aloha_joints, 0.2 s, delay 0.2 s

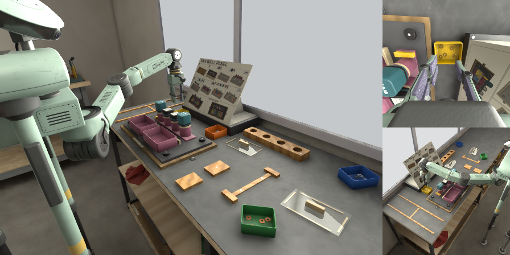R joints -57 105 87 46 81 103 98, 781 363 117, -1 -1 -100, 100 3 -1, 40. Torso joints 582. Base. Camera 163 -751 514, 48 77 -42, 83 -55 -7
[-0.999, 1.837, 1.511, 0.808, 1.411, 1.803, 1.709, 0.33, 0.582, 0.000, 0.000, 0.000]

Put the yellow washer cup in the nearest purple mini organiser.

[-0.994, 1.796, 1.530, 0.814, 1.431, 1.753, 1.698, 0.33, 0.582, 0.000, 0.000, 0.000]
